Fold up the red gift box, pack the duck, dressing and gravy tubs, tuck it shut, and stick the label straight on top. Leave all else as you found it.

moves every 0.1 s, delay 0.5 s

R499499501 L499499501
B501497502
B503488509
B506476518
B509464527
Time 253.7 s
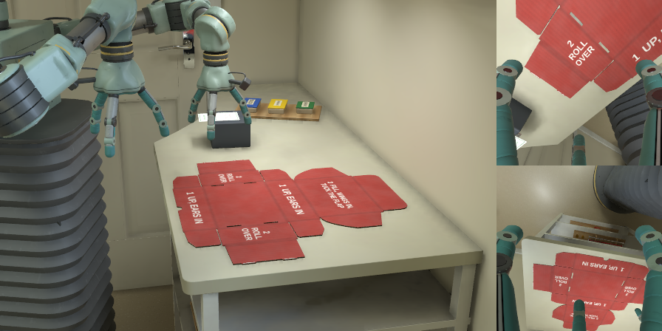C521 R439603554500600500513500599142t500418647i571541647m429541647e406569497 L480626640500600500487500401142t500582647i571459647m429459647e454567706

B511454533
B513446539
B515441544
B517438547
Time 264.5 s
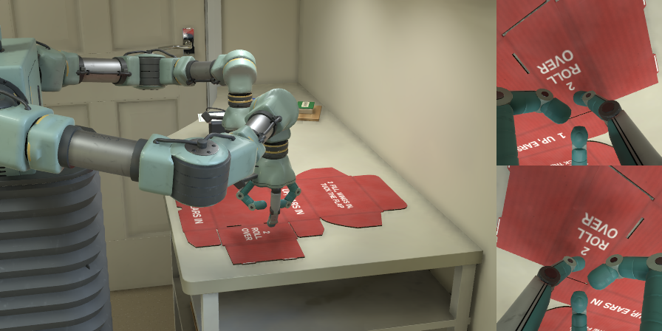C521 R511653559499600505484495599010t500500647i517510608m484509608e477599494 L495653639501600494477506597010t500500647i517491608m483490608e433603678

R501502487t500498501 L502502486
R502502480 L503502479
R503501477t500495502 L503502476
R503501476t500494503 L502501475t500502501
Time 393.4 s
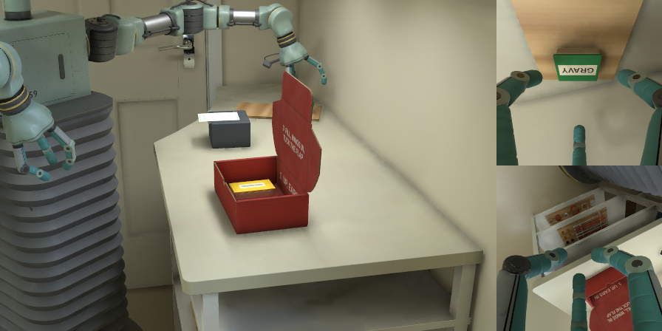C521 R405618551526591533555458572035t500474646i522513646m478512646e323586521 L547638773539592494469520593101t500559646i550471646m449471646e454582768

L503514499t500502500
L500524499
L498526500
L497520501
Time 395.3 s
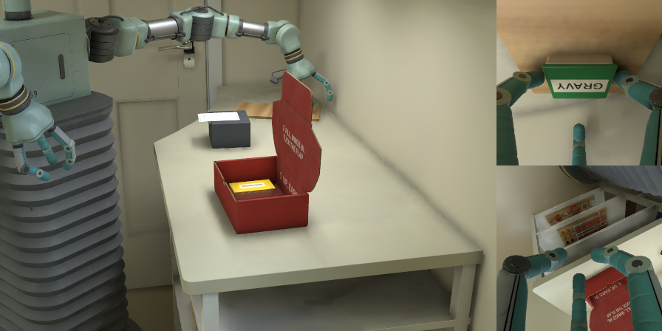C521 R405618551526591533555458572035t500474646i522513646m478512646e322586521 L552650771539592493469520593096t500556647i548472646m451472646e460585763

L497499500t500499500i497502500m503502500
Lt500496499i494504499m506503499
L497498500t500491498i487508498m511507498
L498495500t500487498i484510497m514508497
L498490500i487511497
L498481499t500484498i486515496m510505498
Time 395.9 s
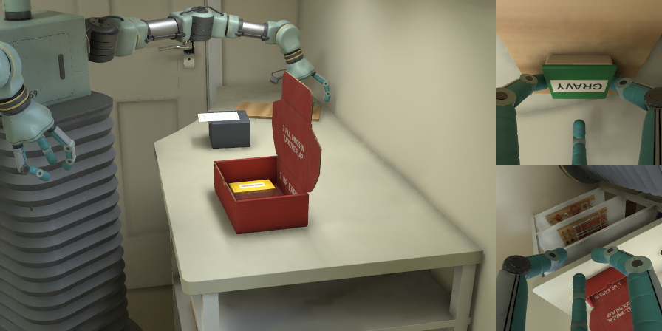C521 R405618551526591533555458572035t500474646i522513646m478512646e322586521 L552650771539592493469520593076t500546647i540476647m461478646e460585763

L498471499t500488498i491514497m502501500
L497458497500501500500t500491499i495513499m497498502
L493450491500502500500t500494499i497512499m493496502
L483455474500506500500t500495499i498510499m492496502e484494514
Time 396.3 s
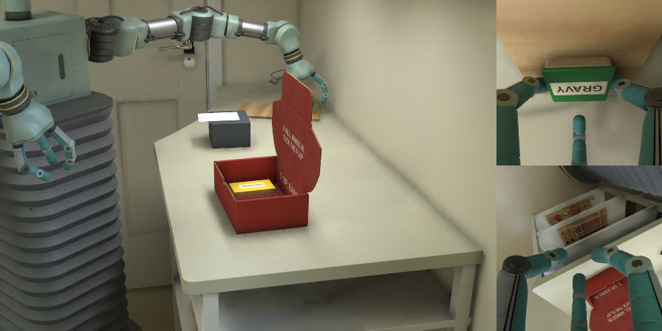C521 R405618551526591533555458572035t500474646i522513646m478512646e322586521 L551650771539592494469519593064t500545646i535475646m472484644e460585764

L472468455500510500500t500496499i497508499m494497501e476495519
L463483441500514500500t500496500i497506499m495497501
L459491436500515500500t500495500i495507499m498499501
L459495434499516500500t500492499i491509498m503502499
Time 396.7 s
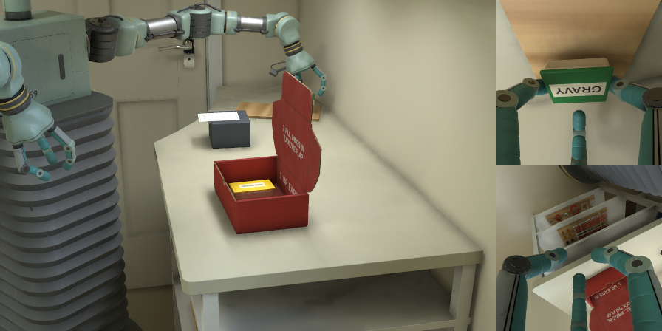C521 R405618551526591533555458572035t500474646i522513646m478512646e322586521 L551638770538592493470520593064t500544647i537475647m474485645e458583765

L459496434499516501500t500490499i489510498m506503499
L459497433499516501500
L459497433500516501500i491510498m502501500e499503501
L459496434500516500500t500493499i494510499m498499501e502504499
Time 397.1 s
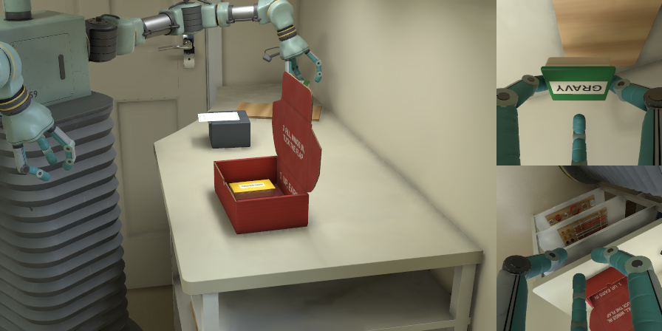C521 R404618551526591533555458572035t500474646i522513646m478512646e322586521 L542630755538592489481519596070t500545647i539476647m468481646e449581772

L460495434499516500500t500495499i496509499m496498501
L460495435499515501500t500496499i497507499m495497500
L460496434499515501500i497506499m496498500
L460496434500515501500
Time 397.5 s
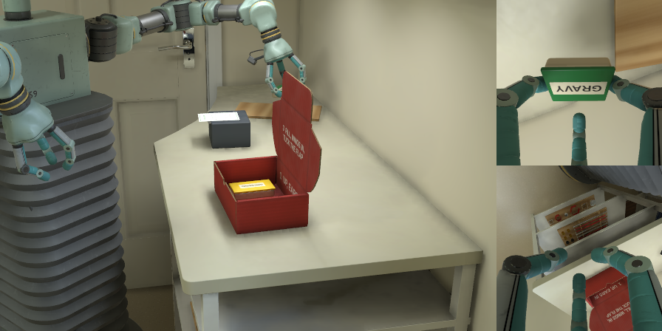C521 R405618551526591533555458572035t500474646i522513646m478512646e323586521 L528629732535592482500519598065t500544647i538475647m472484645e444580775

L460496434500516500500t500493499i492508499m502501500
L460495435500516500500t500490499i488510498m506503499
L459495435499516500500i487511497m507504498
L459495435499515501500i489511498m504503499
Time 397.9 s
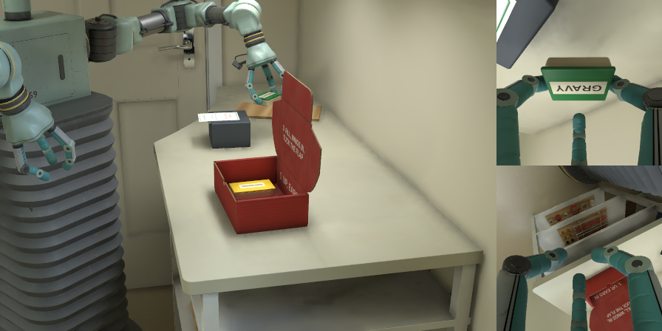C521 R404618551526591533555458572035t500474646i522513646m478512646e323586521 L514627709531592476518519597069t500545647i539476647m469482646e447580773

L460495434499515501500t500493499i493510498m499500500
Re501500499 L465496433500515500500t500494499i495509499m496498501e547507447
L472497431500515500500t500495499i497508499m495497501e547507440
L486500429500512500500t500496499i497507499m495497501e545504432
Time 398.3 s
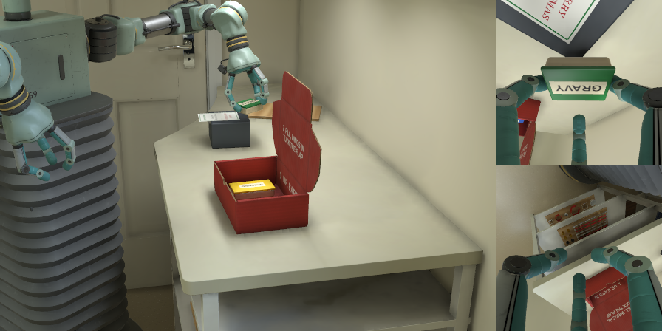C521 R405618551526591533555458572035t500474646i522513646m478512646e323586521 L500627686526592471536519591066t500544647i538476647m471483645e458582765

L500503427500510500500i497506499m496497501e540506428
L512504427500508500500t500494499i494507499m499499500
L518504427500507500500t500492499i490510498m504502499
L521501428499507500500t500490499i488511498m507504499
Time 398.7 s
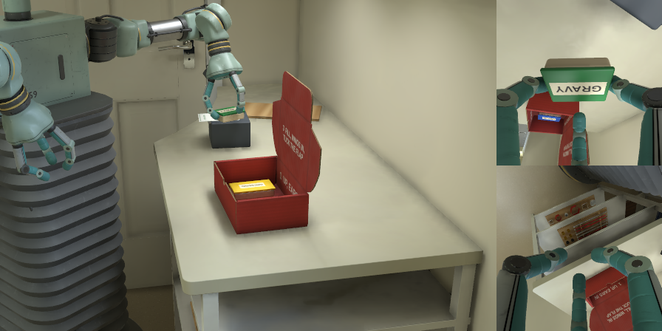C521 R404618551526591533555458572035t500474646i522513646m478512646e323586521 L485625659519592466554519582067t500544647i538476647m470483645e473585748

L523500428499507500500
L525499429499507499500t500491499i490511498m502502500
L525499429499507499500t500493499i494510498m498499500
L526500430499507499500t500495499i496509499m495497501
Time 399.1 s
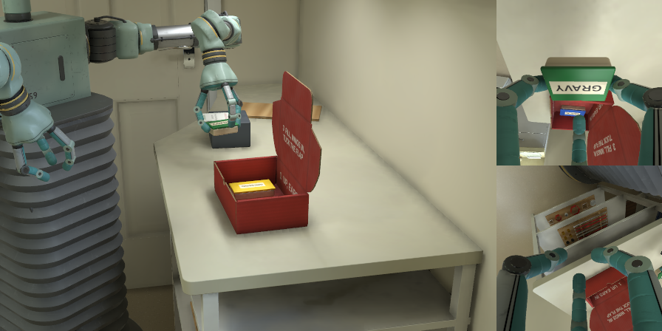C521 R404618550526591533555458572035t500474646i522513646m478512646e323586521 L487627636515592465561519577070t500545646i539476647m467481646e486587723

L526503433499506499500i497507499m495497501
L523509449500505499500t500496499i497506499m495497501
L518514469i496506499m498499500
L511512488t500493500i493508499m501501500
